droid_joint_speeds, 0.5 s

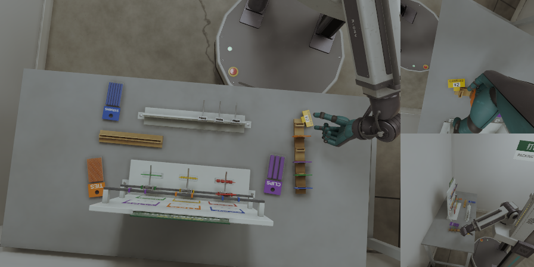R joints -39 66 9 -30 -81 -33, 408 142 824, 0 -93 -38, 25 37 -90, 41, tips 15 7 122, 15 88 122, 7 36 87, -9 31 78, -18 32 70. Torso joints 702. Base. Camera 689 -154 2066, -9 -3 -99, -35 94 0

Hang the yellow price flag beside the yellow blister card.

[0.03, 0.00, -0.001, 0.15, 0.08, -0.74, 0.56, 0.000, 0.000, 0.000, 0.000, 0.000, 0.000, 0.000, 0.000, 0.000, 0.000, 0.000, 0.000, 0.000, 0.000, 0.000, 0.000, 0.000, 0.000, 0.000]
